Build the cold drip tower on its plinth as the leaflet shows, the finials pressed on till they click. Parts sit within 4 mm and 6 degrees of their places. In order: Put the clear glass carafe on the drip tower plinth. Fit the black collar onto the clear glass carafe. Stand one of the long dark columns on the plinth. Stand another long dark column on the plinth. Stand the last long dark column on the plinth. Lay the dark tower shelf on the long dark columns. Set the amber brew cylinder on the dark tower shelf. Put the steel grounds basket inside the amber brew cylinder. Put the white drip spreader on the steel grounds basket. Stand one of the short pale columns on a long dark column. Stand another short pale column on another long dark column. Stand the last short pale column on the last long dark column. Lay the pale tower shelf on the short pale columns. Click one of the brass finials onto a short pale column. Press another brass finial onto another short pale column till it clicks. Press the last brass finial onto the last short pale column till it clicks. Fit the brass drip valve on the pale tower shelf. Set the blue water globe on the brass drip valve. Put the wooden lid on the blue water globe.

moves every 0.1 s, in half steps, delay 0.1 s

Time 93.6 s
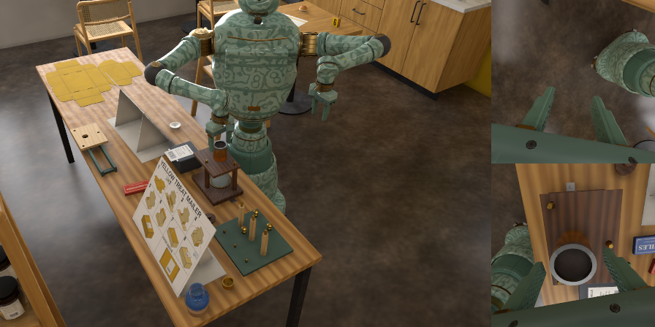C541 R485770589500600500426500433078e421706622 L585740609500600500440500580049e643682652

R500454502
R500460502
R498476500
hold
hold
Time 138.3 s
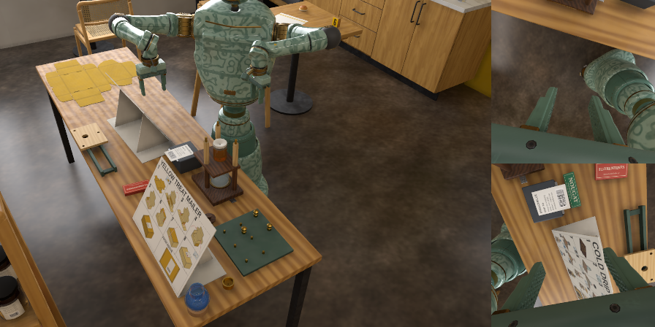C541 R412735634500600499415500447079e372687694 L524739635499600500442500582044e594676654

R386520508 L584502489500498498500
R389532514 L566510492
R391538520498498502500 L544516496
R393546526 L522514499
R397550528
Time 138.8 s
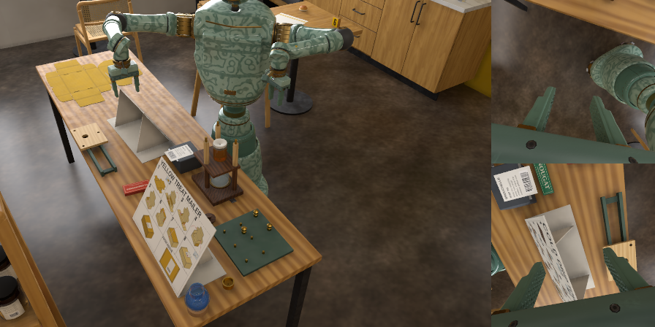C541 R383740636500600500415500447079e365691706 L542740632499600500441500581048e608681662

R402554532500500500500
R408558535
R412564537
R416570539500498502500
R422576542
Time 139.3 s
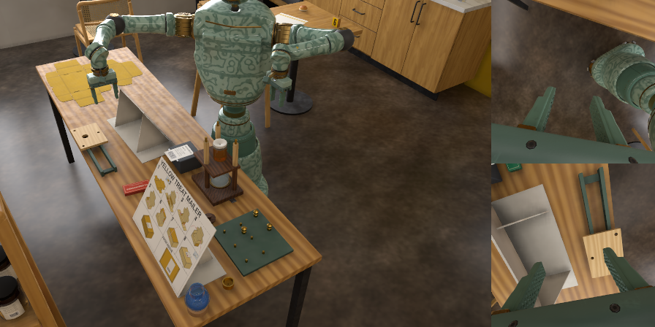C541 R357755645500600500416500446079e360698717 L543741632500600500441500581048e608681663

R428578542
R432584542
R438588542
R448594539
R456600535498500500500
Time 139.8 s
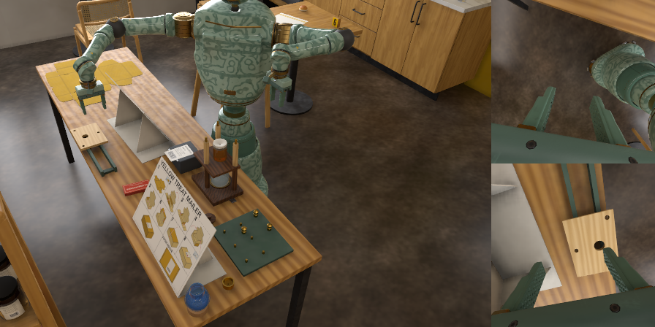C541 R339777656500600501416500445079e359705722 L543741632500600500441500581048e608681663

R466604528
R475602521
R487586513
R494564506e509522475
R500534502
